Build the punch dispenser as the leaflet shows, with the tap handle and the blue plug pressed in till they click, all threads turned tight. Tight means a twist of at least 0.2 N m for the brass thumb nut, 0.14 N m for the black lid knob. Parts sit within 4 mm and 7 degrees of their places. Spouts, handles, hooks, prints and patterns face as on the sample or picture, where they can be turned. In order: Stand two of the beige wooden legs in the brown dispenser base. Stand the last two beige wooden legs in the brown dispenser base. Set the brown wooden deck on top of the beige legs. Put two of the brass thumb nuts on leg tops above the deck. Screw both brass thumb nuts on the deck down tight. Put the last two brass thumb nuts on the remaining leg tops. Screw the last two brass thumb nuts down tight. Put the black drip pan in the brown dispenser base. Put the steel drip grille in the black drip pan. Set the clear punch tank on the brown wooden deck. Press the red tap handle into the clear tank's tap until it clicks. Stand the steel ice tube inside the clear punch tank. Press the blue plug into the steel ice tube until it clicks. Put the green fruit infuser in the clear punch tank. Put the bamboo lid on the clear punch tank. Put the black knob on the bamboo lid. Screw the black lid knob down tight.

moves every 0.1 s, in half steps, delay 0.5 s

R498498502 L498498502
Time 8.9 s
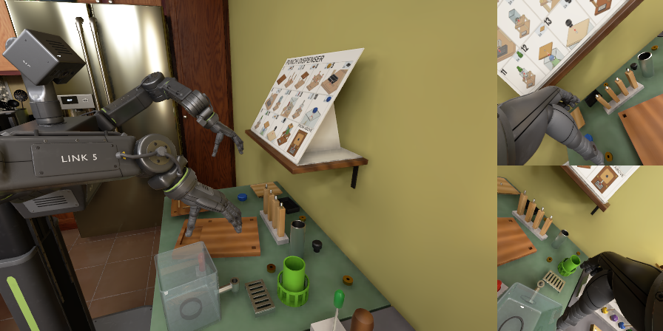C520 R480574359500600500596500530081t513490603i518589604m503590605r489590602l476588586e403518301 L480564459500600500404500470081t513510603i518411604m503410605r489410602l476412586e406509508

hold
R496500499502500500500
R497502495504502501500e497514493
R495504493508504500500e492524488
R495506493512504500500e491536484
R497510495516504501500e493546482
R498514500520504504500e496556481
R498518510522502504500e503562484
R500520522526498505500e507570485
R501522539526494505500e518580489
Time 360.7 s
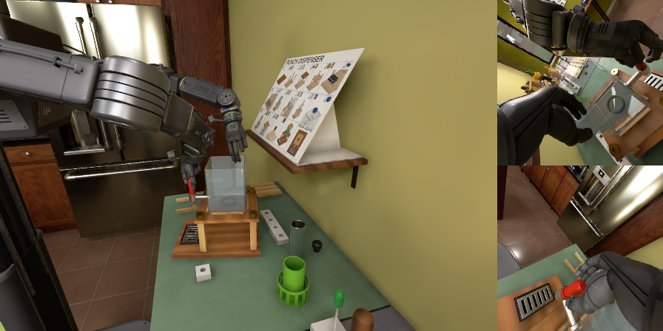C520 R451580429501600500449501586036t513515605i520563605m505563605r492534555l482533550e456505344 L489564444521598500499500600023t513479604i520443606m505443605r492466555l482467550e415501492

R525442370500520502500e457462372 L422518579495498503500e433508573
R527446369500520502500e447468374 L418546586495498503500e428524568
R527450367500518502500e437474380 L418556588495498503500e425530561
R529454367500518502500e430482389 L418560588495498503500e424530555
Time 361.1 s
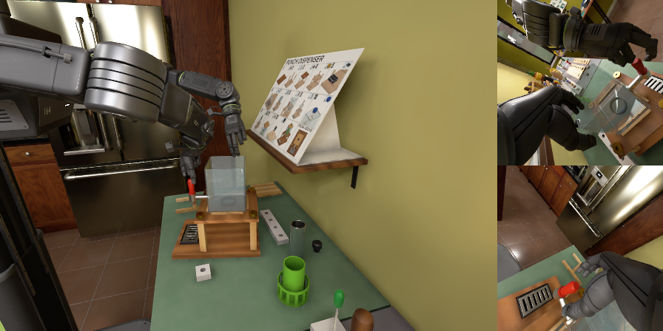C520 R452572426501600500451501587061t513503605i520577606m505577605r492534555l482533550e456500338 L487556446521598500499500600052t513493605i520428606m505428606r492466555l482467550e413496496

R528462375499514504500e430488405 L416560586495498503500e424530549
R524470393499512504500e440492428 L416558586495498503500e425528543
R517480424 L418558586495498503500e426526537
R510488457 L420560587495498503500e427524531
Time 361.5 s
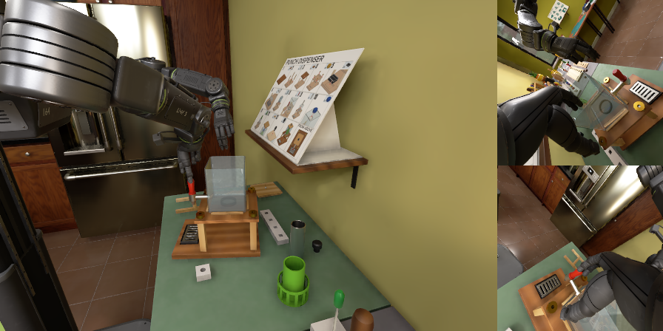C520 R456562405501600500461500592065t513500605i520578605m505578605r492534555l482533550e450493317 L476556457521598498498503600065t512500605i520423606m505422605r492466555l482467550e402495508

L425564581496498501500e439524523
L434570571496498501500
L449572553498498502500
L465568534
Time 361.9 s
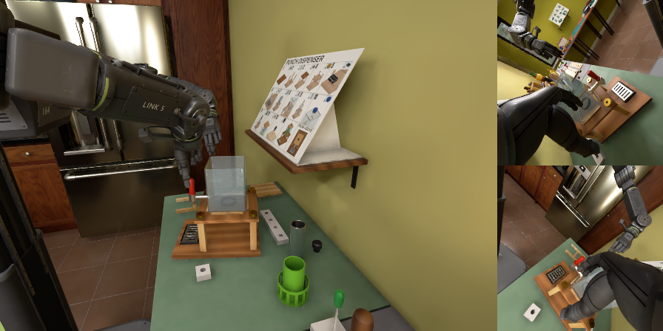C520 R461555384500600501469499595065t513500605i520578605m505578605r492534555l482533550e438490300 L463566472520598495496506600065t512500605i520423606m505422605r492466555l482467550e389500518

L481552517
L491532506
hold
hold
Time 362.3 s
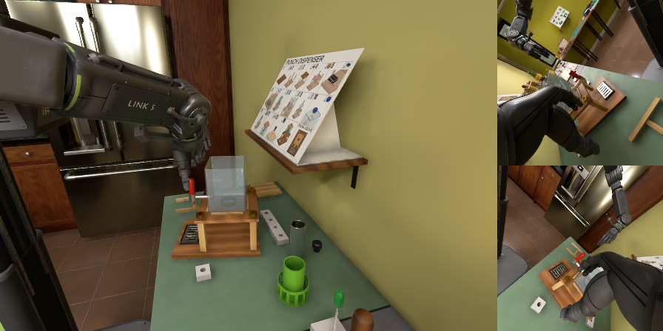C520 R463554379499600501471499596065t513500605i520578605m505578605r492534555l482533550e435490297 L451577486519598492495509600065t512500605i520423606m505422605r492466555l482467550e378504522

hold
hold
B503500500
B510500500
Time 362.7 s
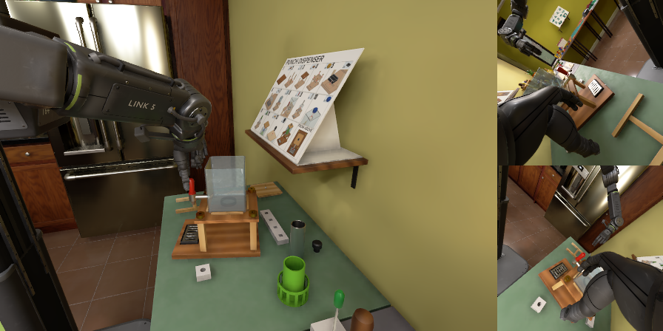C520 R463554379499600500471500596065t513500605i520578605m505578605r492534555l482533550e435490297 L446586490518598492494509599065t512500605i520423606m505422605r492466555l482467550e376509522

B521499500
B532499500
B540499500
B545499500
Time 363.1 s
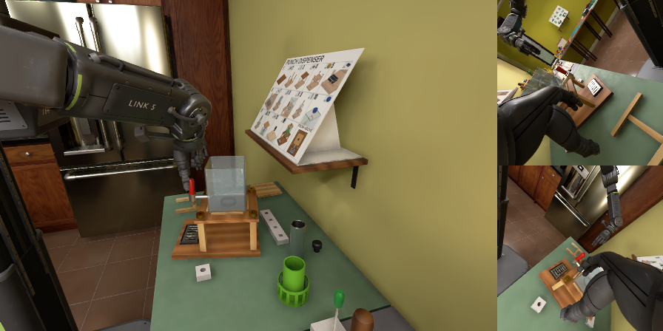C520 R463554379499600500470500596065t513500605i520578605m505578605r492534555l482533550e435490297 L446587490518598492494509599065t512500605i520423606m505422605r492466555l482467550e376509522

B547498500
B547499500
B544499500
B538499500
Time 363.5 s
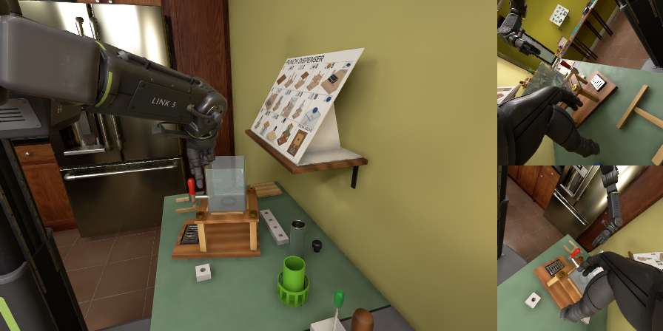C520 R472553382500600500471500596065t513500605i520578605m505578605r492534555l482533550e444490299 L456587493518598492494509599065t512500605i520423606m505422605r492466555l482467550e385509524

B529499500
B519499500
hold
hold
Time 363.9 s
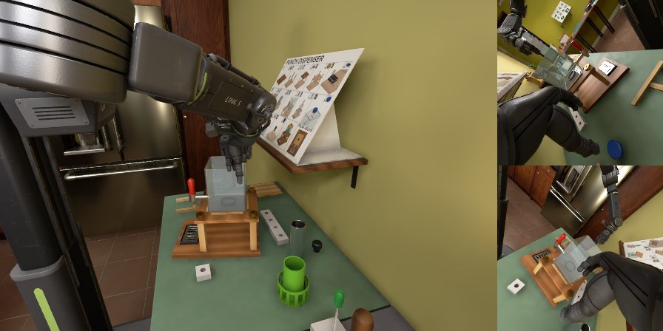C520 R493554388499600500470499596065t513500605i520578605m505578605r492534555l482533550e463490304 L477587499518598492494509599065t512500605i520423606m505422605r492466555l482467550e404509529

hold
hold
hold
hold
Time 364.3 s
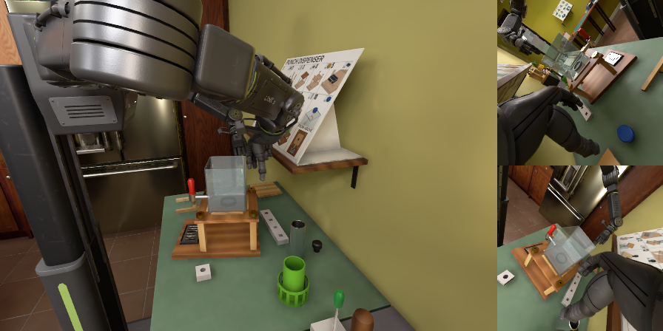C520 R505554391499600500470500596065t513500605i520578605m505578605r492534555l482533550e476490307 L488587502518598492494509599065t512500605i520423606m505422605r492466555l482467550e416509533

hold
hold
hold
hold
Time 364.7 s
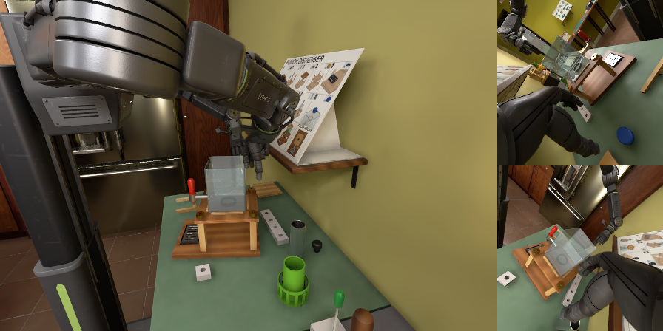C520 R503553390500600500470500596065t513500605i520578605m505578605r492534555l482533550e476490308 L486587501518598492494509599065t512500605i520423606m505422605r492466555l482467550e417509533

hold
hold
hold
R498506500e502506502 L498506500e502508498
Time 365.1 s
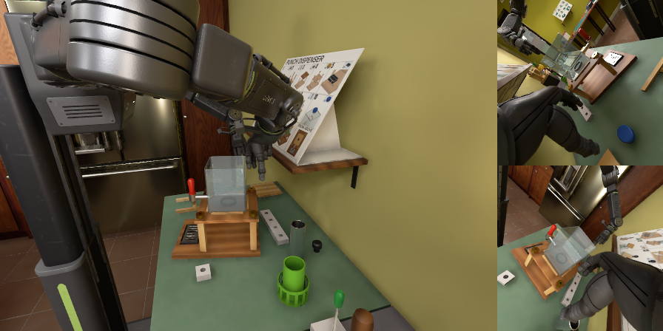C520 R504554390499600500470500596065t513500605i520578605m505578605r492534555l482533550e476490308 L487587501518598492494509599065t512500605i520423606m505422605r492466555l482467550e417509533

R496518499e502520502 L496518499e502520498
R496534499e502536502 L496534499e502536498
R498550500e504548503 L498550500e505550497
R498562500e503556505 L500560500e505560495
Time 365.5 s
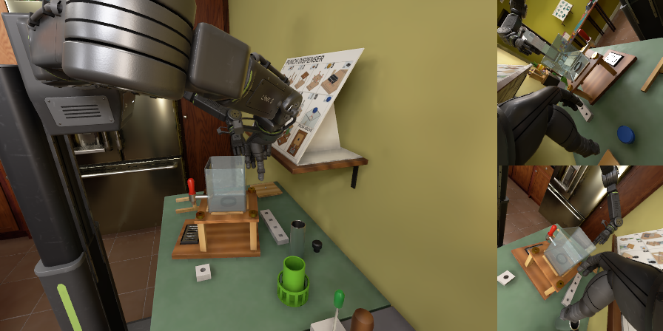C520 R504554390499600500470500596065t513500605i520578605m505578605r492534555l482533550e476490308 L487587501518598492494509599065t512500605i520423606m505422605r492466555l482467550e417509533

R498558500e504554503 L500556500e505556497
R498556500e502554502 L498554500e504556499
R496552499e502554502 L496552499e502554500
R496554499e502556502 L496554499e502558498
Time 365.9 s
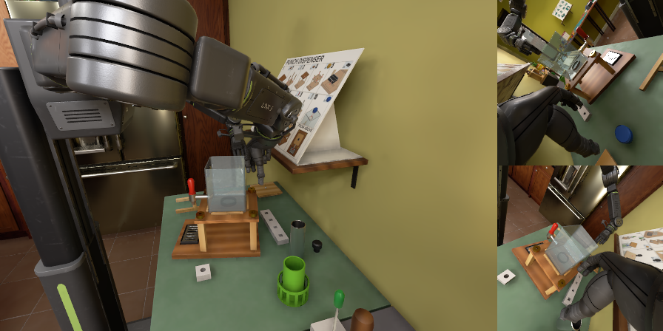C520 R503558390499600500470500596065t513500605i520578605m505578605r492534555l482533550e476492308 L487591501518598492494509599065t512500605i520423606m505422605r492466555l482467550e417511533

R496552497e502554502 L498552500e502554498
R498552498e502554502 L498552500e502554498
R498552500e502554502 L498552500e502554498
R498548500e502552502 L498548500e502552498
